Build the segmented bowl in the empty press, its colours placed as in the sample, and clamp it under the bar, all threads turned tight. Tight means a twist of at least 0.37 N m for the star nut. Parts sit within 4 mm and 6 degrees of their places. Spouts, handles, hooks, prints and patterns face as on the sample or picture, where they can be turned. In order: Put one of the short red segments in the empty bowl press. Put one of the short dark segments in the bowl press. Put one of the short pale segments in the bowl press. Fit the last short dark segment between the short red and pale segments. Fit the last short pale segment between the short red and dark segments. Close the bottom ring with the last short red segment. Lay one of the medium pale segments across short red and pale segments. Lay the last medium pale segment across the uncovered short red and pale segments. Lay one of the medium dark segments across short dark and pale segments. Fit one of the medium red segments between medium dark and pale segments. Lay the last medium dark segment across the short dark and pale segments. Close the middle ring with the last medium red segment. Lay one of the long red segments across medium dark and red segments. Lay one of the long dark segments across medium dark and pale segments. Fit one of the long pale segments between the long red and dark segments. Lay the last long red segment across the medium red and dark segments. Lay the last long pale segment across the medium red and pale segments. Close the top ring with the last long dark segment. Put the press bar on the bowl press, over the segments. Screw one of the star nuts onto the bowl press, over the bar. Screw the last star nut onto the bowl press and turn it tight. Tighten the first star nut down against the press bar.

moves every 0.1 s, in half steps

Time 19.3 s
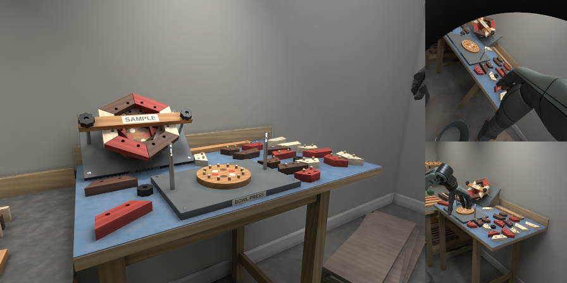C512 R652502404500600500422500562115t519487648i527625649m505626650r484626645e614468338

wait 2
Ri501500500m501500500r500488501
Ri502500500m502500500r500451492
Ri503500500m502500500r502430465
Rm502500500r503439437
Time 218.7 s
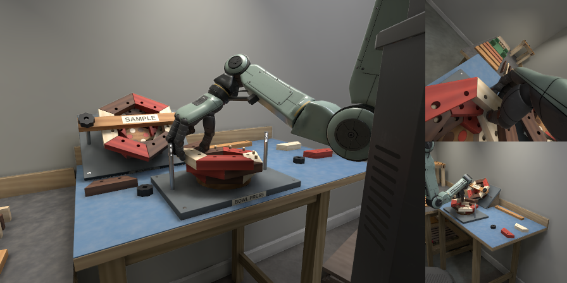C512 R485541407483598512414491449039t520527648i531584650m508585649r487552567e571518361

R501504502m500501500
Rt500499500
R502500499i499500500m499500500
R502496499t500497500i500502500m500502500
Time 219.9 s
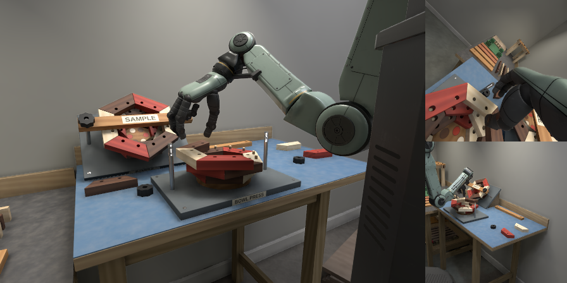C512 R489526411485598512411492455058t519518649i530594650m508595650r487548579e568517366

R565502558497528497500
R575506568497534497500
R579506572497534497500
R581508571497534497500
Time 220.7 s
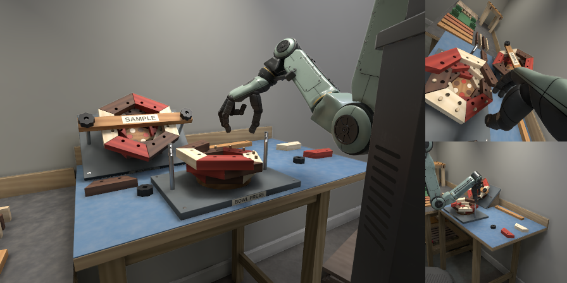C512 R524529441494599512400493505057t519518649i530594650m508594650r487549580e577518367

R585516567497534497500
R586520564496534498500
R587520563497536497500
R589520562497536497500
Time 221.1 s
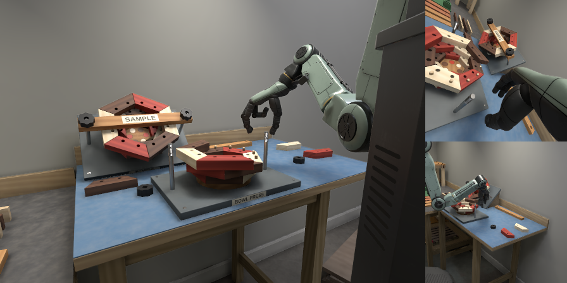C512 R544533455497600509405495531057t519518649i530594650m508594650r487549580e580517369

R589520559497534497500
R591520558497534497500
R592520557496536498500
R594520555497536500500
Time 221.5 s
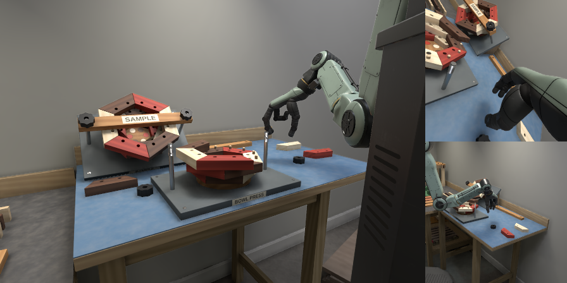C512 R564537468500600506417497556057t519518649i530594650m508594650r487549580e584516374

R594520553499534498500
R596520551499534498500
R596522551497536500500
R594522550497536500500
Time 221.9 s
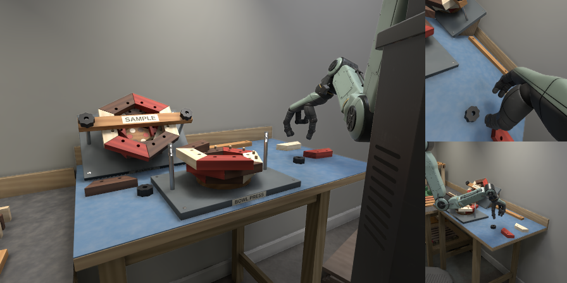C512 R585542479500600503435498576057t519518649i530594650m508594650r487549580e590514379

R593522548497534500500
R589524544497532500500
R577526538499526498500
R561528531500522500500
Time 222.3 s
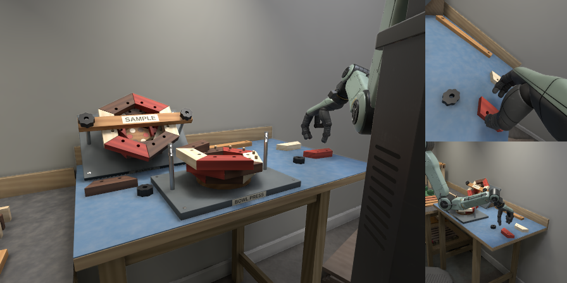C512 R605547488500600500454500589057t519518649i530594650m508594650r487549580e595512385

R544526523500516500500
R531522516502512499500
R515514509
hold
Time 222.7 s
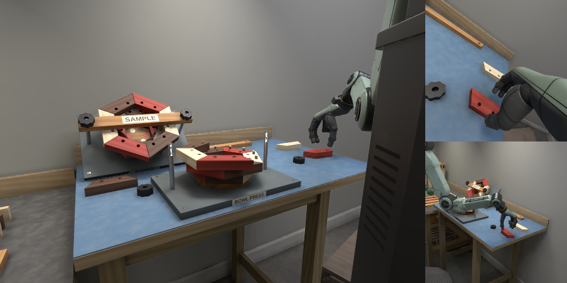C512 R612552492499600500463500593057t519518649i530594650m508594650r487549580e597511387

hold
hold
R500514500
R500530500499500498500
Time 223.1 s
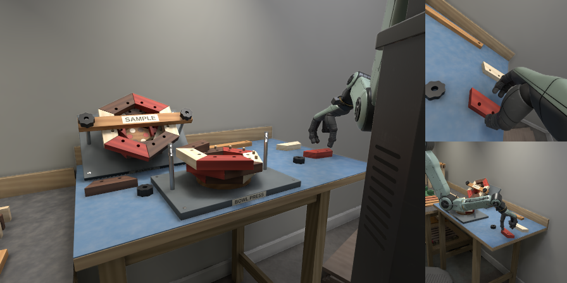C512 R612553492500600501463499593057t519518649i530594650m508594650r487549580e597511387

R500540500
R500540500
R499532498
R499518498
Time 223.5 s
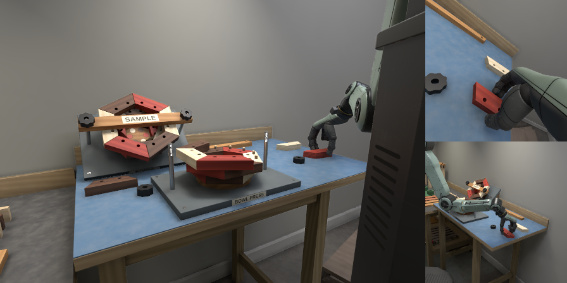C512 R612561492500600500463500593057t519518649i530594650m508594650r487549580e597511386

R500508500
hold
R500500500
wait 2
Rt500503500i500496500m500497500
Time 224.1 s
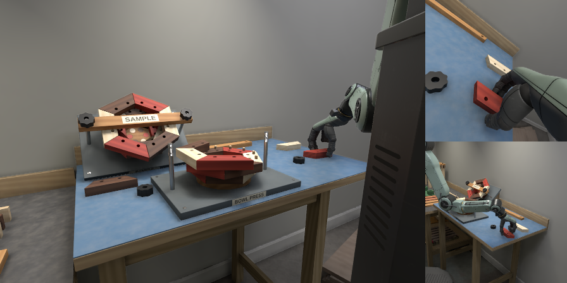C512 R612562492500600500463500593057t519518649i530594650m508594650r487549580e597511386

Rt500505500i500495500m500495500
Ri500495500
Rt500504500i500494500m500495500
Rt500504500i500494500m500495500
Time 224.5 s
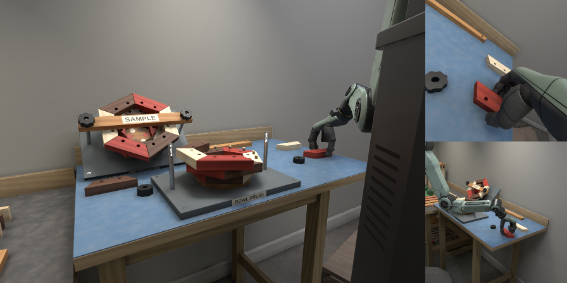C512 R612562492500600500463500593047t519523649i530588650m508589650r487549580e597511386

Rt500504500i500494500m500495500
Rt500504500i500500499m501495500
Rt500501500i500498500m501500500
Rt501516497i499491498m500494498r500500498
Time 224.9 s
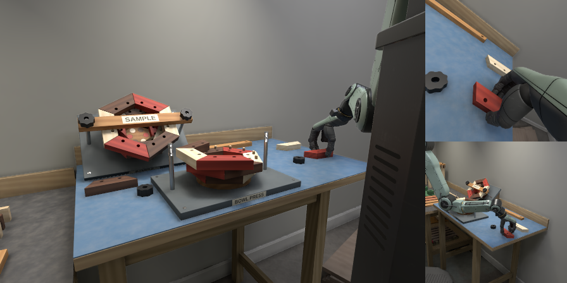C512 R612562492500600500463500593042t519524649i531585650m509586650r487549580e597511386

Rt503531491i498483496m499486495r500500496
Rt504542486i498479494m499481493
Ri498479494m499481493r500500496
R491488495500502500500i498477493m499480492r500500497
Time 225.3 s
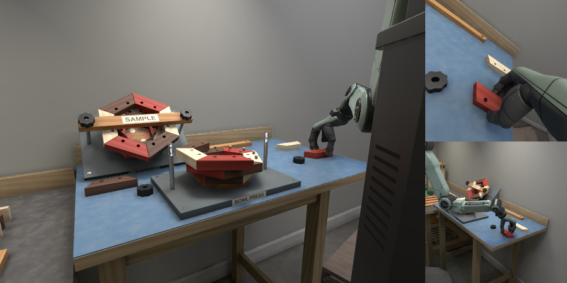C512 R612562492500600500463500593038t519527648i531584650m508584650r487549575e597511386

R474468487500504500500r500500497
R452454479500506500500t505540486r500501497
R432450470500508500500
R417454461500508500500r500501497
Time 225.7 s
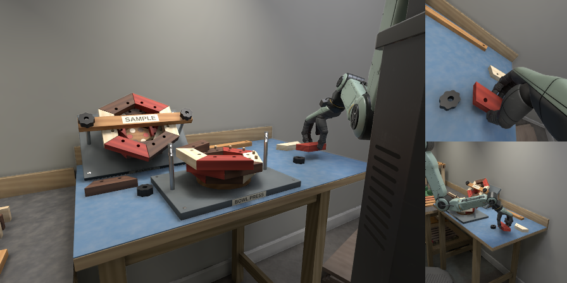C512 R600552486500600500468500595038t519527648i531583650m508584649r487550571e592514380

R413458460500508500500
R412462458498508501500r500501497
R411464456498510501500
R409466458498510501500
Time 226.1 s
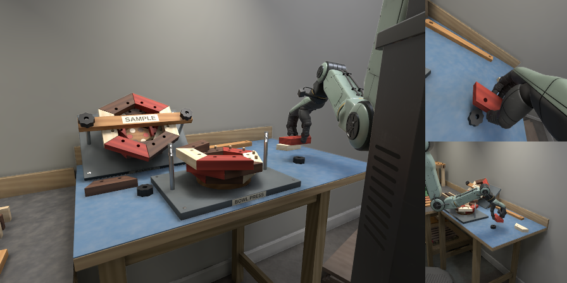C512 R580544477501600500475500597038t519527648i531583650m508584649r487551568e585517370

R409468458498508501500r500501499
R406470457498508501500
R406472457498510501500
R408474456500510500500
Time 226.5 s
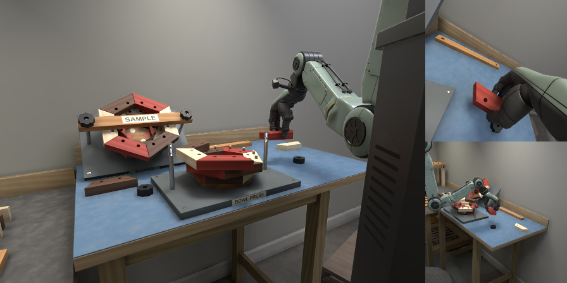C512 R559537467501600500483500598038t519527648i531583650m508584649r487552568e580518363

R408476456500508500500
R406478457500508503500
R406480457500510503500
R405480456498510501500
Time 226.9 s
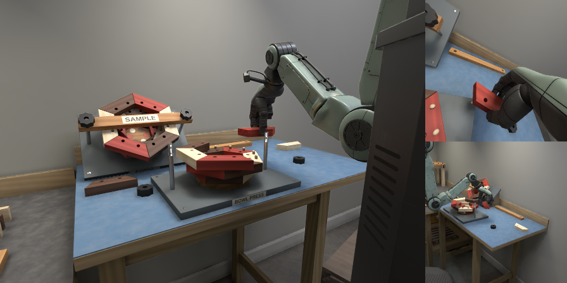C512 R538532457500600501490499600038t519527648i531583650m508584649r487552568e577519359

R405482456498508501500
R409488458498508501500
R416494460498508501500
R427500467498508501500
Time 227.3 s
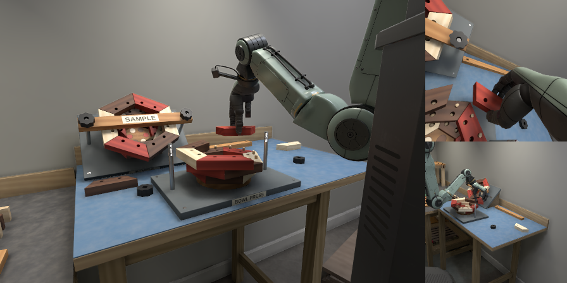C512 R519530448500600501497499600038t519527648i531583650m508584649r487552568e572518361

R439506472498506501500
R455510480498504501500
R470512485
R482510491
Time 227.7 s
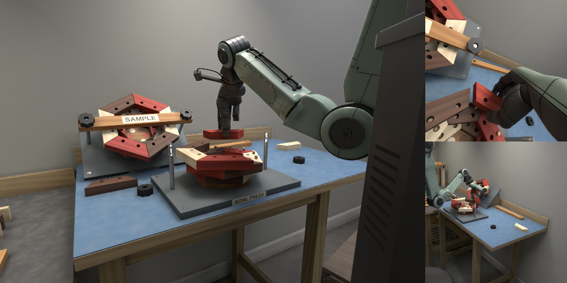C512 R509533443500600500500500600038t519527648i531583650m508584649r487552568e568518362

R495504497
hold
hold
hold
Rt506541486
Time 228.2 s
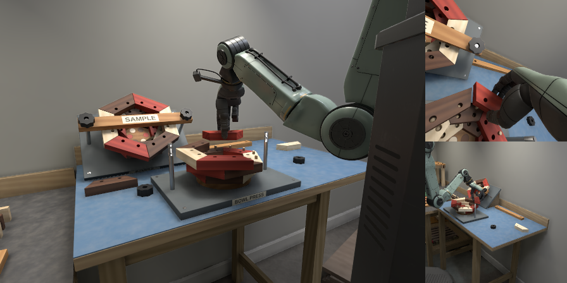C512 R509533443500600500500500600038t519527648i531583650m508584649r487552568e568518361

hold
hold
R502506499501504502500
R502512496503506503500
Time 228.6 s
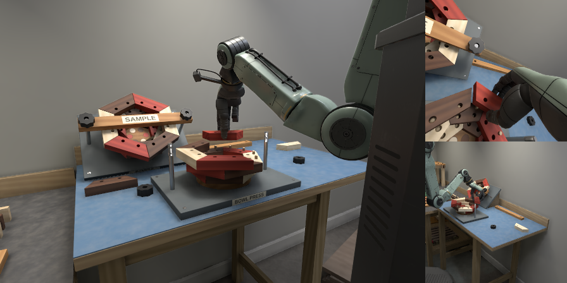C512 R509533443499600500501500600038t520527649i531584650m508584649r487552568e568518361

R501516494
R499516496
R499514498
R500510500
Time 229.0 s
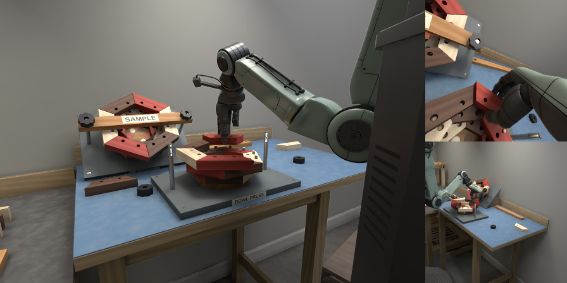C512 R509537442499600501503499600038t520527649i531584650m508584649r487552568e570518359

R502508499
R502510499
R500512497
R500516497
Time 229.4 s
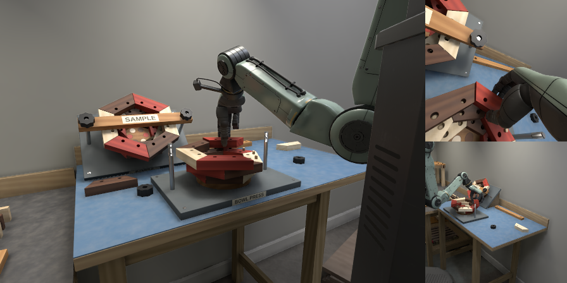C512 R509539442499600501503499600038t520527649i531584650m508584649r487552568e571518358

R499516498
R500514497
R500512497
hold
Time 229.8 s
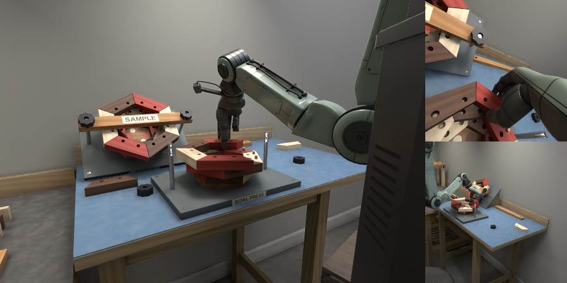C512 R509541442498600501503499600038t520527649i531584650m508584649r487552568e572518358

hold
R500508497t502521495i499488498m499490497
R500506497t500501500i500499500m500499500
R500504497t500499500i500501500m500501500
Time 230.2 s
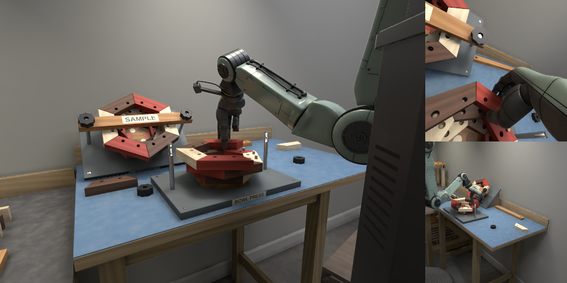C512 R509541442498600501503499600041t520525649i531585650m508585650r487552568e572519358

hold
R500502497t500499500i500500499
R500498500i500500499m500500499
R500496500t500495500i500504500m500504500r500500501
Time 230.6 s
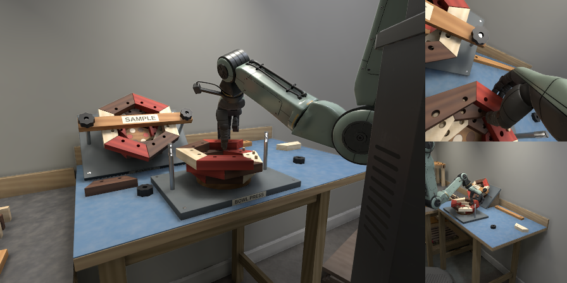C512 R509541442499600501502499600044t520524649i531587650m508587649r487552568e572519357

R500492500t500493500i499508500m500509500r500498505
R504474502i499509500m500510500r500499506
R510458510502498499500i500504500m500505500r500499506
R524464527502496499500t500499500m500499500r500499506
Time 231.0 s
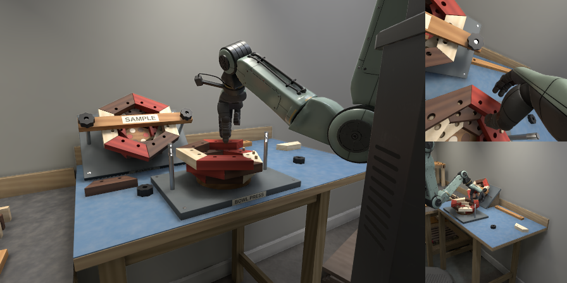C512 R511534443499600502501498600059t520518649i531595650m508596650r487550574e570518359

R540480540502494499500i500499500m500498500r500499505
R555492556503490500500r500499504
R566498565503488500500t500501500
R571502569503488500500r500499502
